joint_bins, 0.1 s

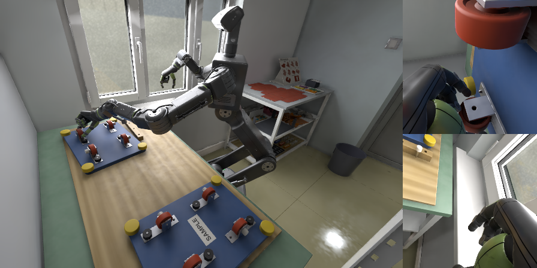R joints 46 50 -33 135 56 -96 40, 406 -180 174, 0 0 -100, 94 34 0, 35, tips 15 12 124, 15 81 125, 6 44 74, -10 40 66, -21 39 60. L joints 59 40 -67 73 17 -44 -1, 696 331 58, 47 62 -63, -80 60 -1, 37, tips 15 -11 124, 15 -82 125, 6 -43 74, -10 -41 65, -21 -39 59. Torso joints 343. Base. Camera 43 1021 565, 7 -85 -52, -99 -13 8

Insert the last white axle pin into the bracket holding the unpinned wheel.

128 128 128 128 128 128 128 93 128 128 128 128 128 128 128 128 128 128 128 128 128 128 128 129 130 129 133 129 124 127 98 128 128 128 128 128 128 128 128 128 128 128 128 128 128 128 128 128 128 128
